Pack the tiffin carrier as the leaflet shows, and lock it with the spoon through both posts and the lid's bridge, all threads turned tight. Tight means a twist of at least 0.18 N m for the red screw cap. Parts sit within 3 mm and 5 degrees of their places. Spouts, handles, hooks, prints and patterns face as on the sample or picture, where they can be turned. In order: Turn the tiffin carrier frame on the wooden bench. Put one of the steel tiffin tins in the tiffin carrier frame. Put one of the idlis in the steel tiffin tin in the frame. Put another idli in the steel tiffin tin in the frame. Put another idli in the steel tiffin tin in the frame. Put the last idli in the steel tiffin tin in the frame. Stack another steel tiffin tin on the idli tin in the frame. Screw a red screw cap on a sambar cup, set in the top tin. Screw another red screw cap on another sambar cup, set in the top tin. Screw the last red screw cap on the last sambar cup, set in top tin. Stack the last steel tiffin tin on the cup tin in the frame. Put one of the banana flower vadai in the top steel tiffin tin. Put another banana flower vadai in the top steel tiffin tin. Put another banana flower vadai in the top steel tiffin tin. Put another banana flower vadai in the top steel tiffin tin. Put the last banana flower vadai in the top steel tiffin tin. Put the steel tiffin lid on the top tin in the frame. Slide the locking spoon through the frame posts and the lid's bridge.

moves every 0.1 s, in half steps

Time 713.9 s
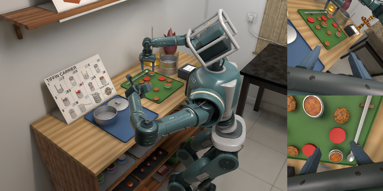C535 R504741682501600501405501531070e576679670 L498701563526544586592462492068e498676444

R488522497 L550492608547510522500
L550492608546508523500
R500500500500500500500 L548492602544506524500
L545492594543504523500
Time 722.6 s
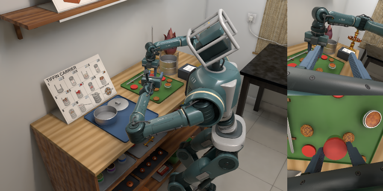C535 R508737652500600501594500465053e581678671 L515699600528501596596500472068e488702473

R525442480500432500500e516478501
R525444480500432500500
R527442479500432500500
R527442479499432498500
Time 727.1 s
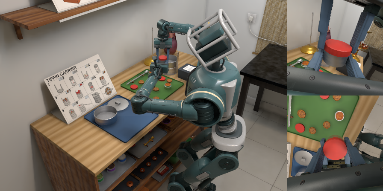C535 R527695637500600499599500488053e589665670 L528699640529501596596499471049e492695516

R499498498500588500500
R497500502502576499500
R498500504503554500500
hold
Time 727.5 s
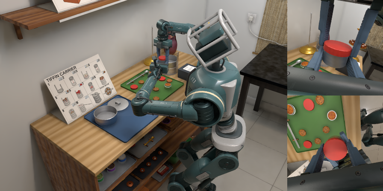C535 R527695637502600499579498438053e589664670 L529699640531500595595500469049e492698516

hold
R497500502501510502500
hold
hold
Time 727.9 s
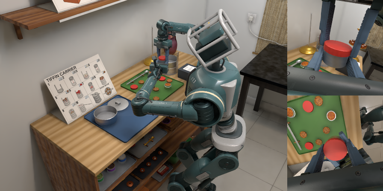C535 R527695637502600499575498434053e589664670 L528699640531500595595500469049e492698516

L498500501500494500519
hold
hold
hold
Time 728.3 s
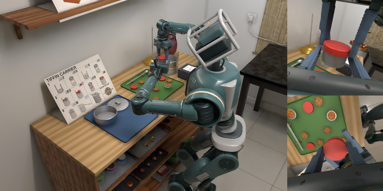C535 R527695637501600500573499431053e589664670 L528699640529500596596500471068e492696516

hold
hold
L497500490
L492500471
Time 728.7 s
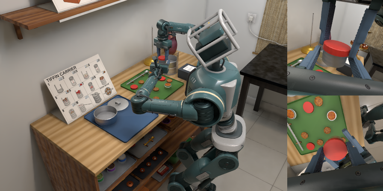C535 R527695637501600500573499431053e589664670 L528699640528500596596500472068e492694515

R503504510 L483500445
R509512531500498500500 L474500421
R515520559500496500500 L470500409
R521528582500494500500 L469500405
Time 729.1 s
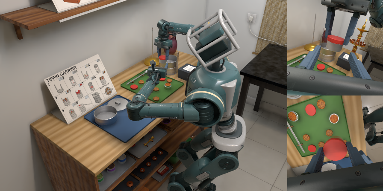C535 R529697644501600499574499433053e593667671 L523699625528500596596500472068e487694500

R525532594501494502500 L469500405
R526536599500494500500 L469500405
R525534597500492500500 L473500417
R526536599502492499500 L479500438
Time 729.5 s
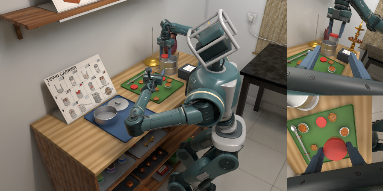C535 R534705664501600499577499436053e604675672 L517699605528500596596500472068e487699479

R527534600503494500500 L486500463
R526534602501494502500
R526536602500492500500
R524536600502492499500
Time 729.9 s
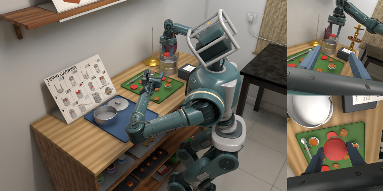C535 R540713686501600499580499441053e610679672 L516699600528500596596500472068e488702473

R523534598503494500500 L500500500
R523534598501494502500
R525534597501494502500
R524534600502494499500e481490502 Le500502500
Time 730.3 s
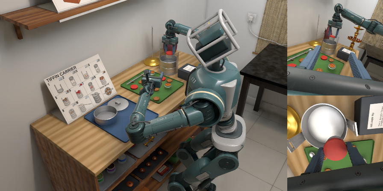C535 R545719705501600499583499444053e609680672 L516699600528500596596500472068e488702473

R520530588502494499500
R514518567501494502500
R508512539
R501504517
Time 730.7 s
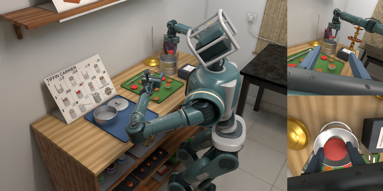C535 R549725721501600499585499447053e604678672 L516699600528500596596500472068e489702473

hold
hold
hold
hold
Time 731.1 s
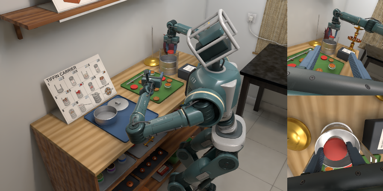C535 R549725722501600500585499448053e604678672 L516699600528500596596500472068e489702474

R500520500
R500540500
R501550502
R500548500
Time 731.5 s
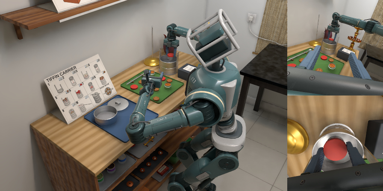C535 R549732723501600499585499447053e604679672 L516699600528500596596500472068e489702474

R500538500
R500524500
R500518500
R500516500502500499510
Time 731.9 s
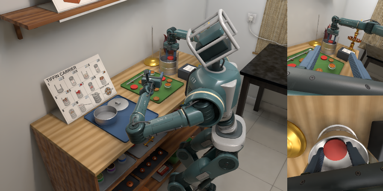C535 R550739723501600500585499448053e605681673 L516699600528500596596500472068e489702474

R500510500502500499505
R499502498500500500500
R500500500
hold
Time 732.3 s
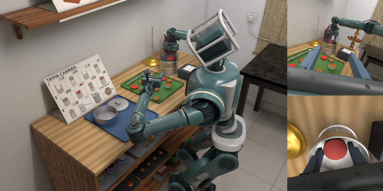C535 R550740722501600500585499447058e605681673 L516699600528500596596500472068e489702474

hold
hold
R499478498500498500500
R498456494500492500500
R492444483500474500500
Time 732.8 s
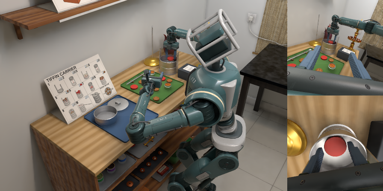C535 R549736722501600500586499450058e605680672 L516699600528500596596500472068e489702474

R489448473500454500512
R483462465500442500500
R482478461500436500500
R481492459499434498500
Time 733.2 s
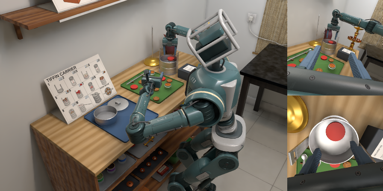C535 R546727715501600500599499487070e607680672 L516699600528500596596500472068e489703473

R481498459500434500500
R481502459500434500500
R482504461498436501500
R481504462497436500500
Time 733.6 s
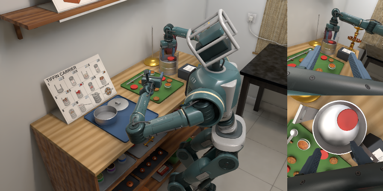C535 R542727706501600500594499535070e608680672 L516699600528500596596500472068e489703474

R481504462500434500500
R481506459500434500500
R481506459500434500500e499496498
R481506459500434500500e496492498
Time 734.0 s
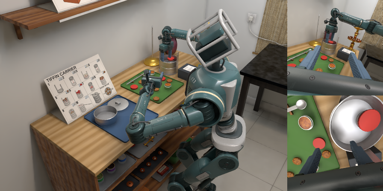C535 R538729698501600500566499575070e607680672 L516699600528500596596500472068e489702473

R482504461500434500500
R482508461498434501500
R479512460498434501500 L500500500
R479518460500434500500
